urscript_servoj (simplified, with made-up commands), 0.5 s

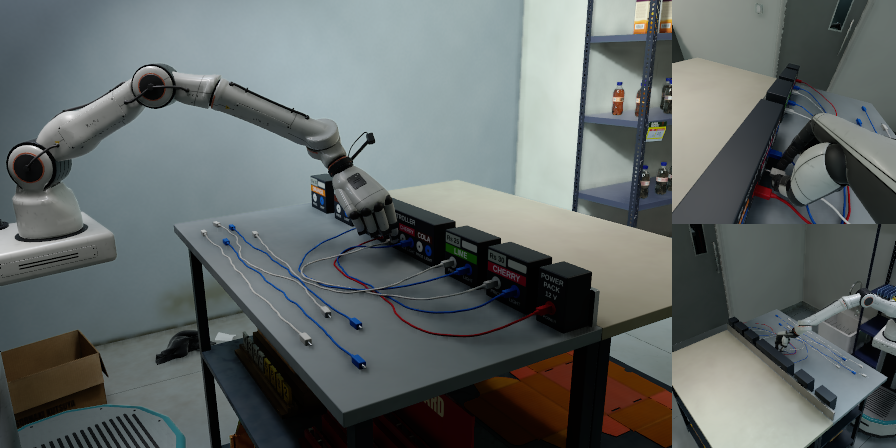R joints 36 54 61 -54 46 92, 712 -555 50, 38 -6 -92, -25 -97 -4, 0, tips 22 51 176, 23 82 178, 10 63 92, -14 60 82, -31 59 74. Torso joints 528. Base. Camera -208 -1604 492, 56 78 -28, 80 -60 -4
servoj([0.6203, 0.9471, 1.0711, -0.9356, 0.7973, 1.6078])
rq_move(255)
set_thumb([0.022, 0.051, 0.176])
set_index([0.023, 0.082, 0.178])
set_middle([0.010, 0.063, 0.092])
set_ring([-0.014, 0.060, 0.082])
set_little([-0.031, 0.059, 0.074])
set_torso([0.528])
set_base([0.000, 0.000, 0.0000])

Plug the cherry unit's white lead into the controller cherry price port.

servoj([0.6162, 0.9701, 1.0291, -0.9288, 0.8137, 1.5901])
set_thumb([0.022, 0.057, 0.175])
set_index([0.023, 0.076, 0.176])
set_ring([-0.014, 0.060, 0.081])
set_little([-0.031, 0.059, 0.075])
